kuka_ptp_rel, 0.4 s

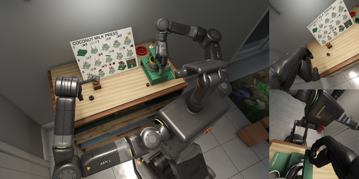R joints 104 41 -85 91 138 -105 -87, 376 -164 216, -1 -1 -100, -85 53 0, 25, tips 14 25 124, 24 65 126, 6 65 125, -10 43 56, -22 42 51. L joints 114 80 -67 112 96 -96 24, 373 369 320, -1 0 -100, -98 18 1, 21, tips 17 -22 107, 17 -72 108, 6 -43 74, -10 -40 66, -22 -39 60. Torso joints 297. Base. Camera -113 398 977, 45 -32 -83, -57 -82 1

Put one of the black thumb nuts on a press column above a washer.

R: PTP_REL {A1 1.88, A2 3.04, A3 -1.78, A4 2.19, A5 0.97, A6 4.93, A7 3.83}
R: GRIP(10.2)
R: SET_thumb({thumb_x 0.4, thumb_y 2.0, thumb_z -1.0})
R: SET_index({index_x -0.6, index_y -1.5, index_z -0.5})
L: PTP_REL {A1 0.46, A2 -0.31, A3 0.20, A4 -0.32, A5 0.14, A6 -0.52, A7 0.04}
L: GRIP(20.7)
SET_torso({t1 -2.9})
